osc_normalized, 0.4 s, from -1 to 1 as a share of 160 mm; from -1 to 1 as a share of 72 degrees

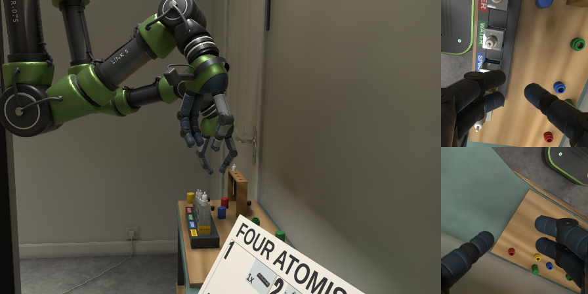R 421 -340 1138, 0 0 -100, -57 82 0, 38, tips 0 -28 145, 12 27 147, -12 27 147. L 493 -4 1011, 0 -1 -100, 100 6 0, 18, tips 0 18 145, 12 -17 147, -12 -17 146. Base. Camera 330 -1088 1251, 16 97 -16, 99 -15 3

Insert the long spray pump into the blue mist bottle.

[0.000, 0.000, 0.000, 0.000, 0.000, 0.000, 0.39, 0.000, 0.000, 0.000, 0.000, 0.000, 0.000, 0.000, 0.000, 0.000, 0.201, 0.475, -0.016, 0.003, 0.001, 0.227, 0.72, 0.000, 0.000, 0.000, 0.000, 0.000, 0.000, 0.000, 0.000, 0.000, 0.000, 0.000, 0.000]
